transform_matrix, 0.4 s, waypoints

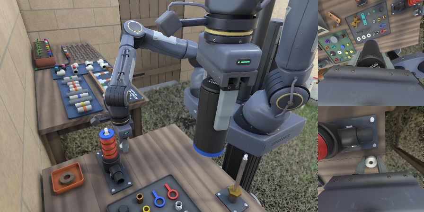R 526 -82 14, 0 0 -100, -4 -100 0, 33. L 469 293 371, 0 0 -100, -38 -93 0, 57. Base. Camera 694 496 556, -42 -74 -52, -87 49 0
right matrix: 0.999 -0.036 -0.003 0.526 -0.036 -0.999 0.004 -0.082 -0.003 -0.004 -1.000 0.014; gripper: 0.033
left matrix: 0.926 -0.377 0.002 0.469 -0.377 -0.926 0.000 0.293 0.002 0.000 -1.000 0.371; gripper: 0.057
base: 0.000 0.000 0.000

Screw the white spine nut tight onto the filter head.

right matrix: 1.000 -0.027 -0.005 0.526 -0.027 -1.000 0.000 -0.081 -0.005 0.000 -1.000 0.017; gripper: 0.023
left matrix: 0.926 -0.377 0.002 0.469 -0.377 -0.926 0.001 0.293 0.002 -0.001 -1.000 0.371; gripper: 0.047
base: 0.001 0.000 0.000
